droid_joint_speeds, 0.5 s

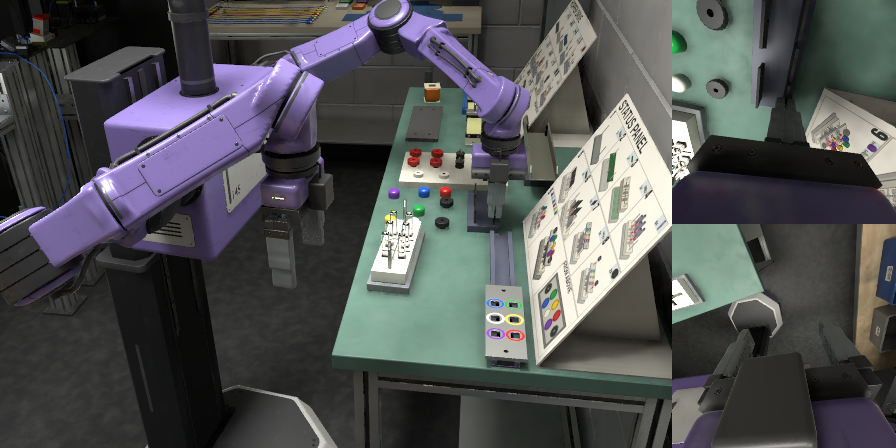R joints 157 79 55 120 -6 -145 100, 361 -339 202, 0 0 -100, 0 -100 0, 94. L joints 119 27 56 84 -35 -89 -10, 562 140 44, 0 0 -100, 99 15 0, 2. Torso joints 655. Camera 662 -1039 672, -29 82 -49, 95 31 -4

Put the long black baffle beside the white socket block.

[0.00, 0.00, 0.00, 0.00, 0.00, 0.00, 0.00, 0.00, 0.13, -0.02, 0.02, -0.02, 0.16, -0.14, 0.04, 1.00, 0.000]
